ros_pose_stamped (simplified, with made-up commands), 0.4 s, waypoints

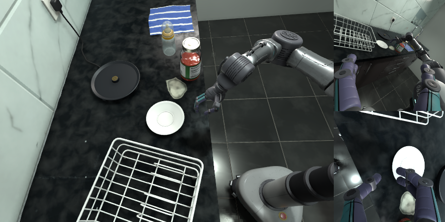R 293 -446 134, 53 -11 -84, 52 -74 43, 20, tips 0 -17 96, 8 15 96, -8 15 96. L 309 92 331, 11 -98 -19, -89 -18 42, 83, tips 0 50 96, 8 -49 97, -8 -49 97. Camera 524 -253 673, -24 -43 -87, -79 61 -8
right_pose: {position: {x: 0.2928, y: -0.4456, z: 0.1341}, orientation: {x: 0.901, y: 0.330, z: 0.239, w: 0.151}}
right_gripper: {position: 0.0203}
right_thumb: {thumb_x: 0.0000, thumb_y: -0.0170, thumb_z: 0.0958}
right_index: {index_x: 0.0076, index_y: 0.0146, index_z: 0.0964}
right_middle: {middle_x: -0.0076, middle_y: 0.0146, middle_z: 0.0964}
left_pose: {position: {x: 0.3092, y: 0.0924, z: 0.3309}, orientation: {x: 0.673, y: -0.374, z: 0.371, w: 0.519}}
left_gripper: {position: 0.0832}
left_thumb: {thumb_x: 0.0000, thumb_y: 0.0500, thumb_z: 0.0960}
left_index: {index_x: 0.0076, index_y: -0.0494, index_z: 0.0967}
left_middle: {middle_x: -0.0076, middle_y: -0.0494, middle_z: 0.0967}

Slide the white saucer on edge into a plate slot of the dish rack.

right_pose: {position: {x: 0.3035, y: -0.4727, z: 0.0891}, orientation: {x: 0.899, y: 0.329, z: 0.138, w: 0.256}}
right_gripper: {position: 0.0155}
right_thumb: {thumb_x: 0.0000, thumb_y: -0.0159, thumb_z: 0.0959}
right_index: {index_x: 0.0076, index_y: 0.0145, index_z: 0.0968}
right_middle: {middle_x: -0.0076, middle_y: 0.0145, middle_z: 0.0968}
left_pose: {position: {x: 0.3091, y: 0.0925, z: 0.3311}, orientation: {x: 0.673, y: -0.374, z: 0.371, w: 0.520}}
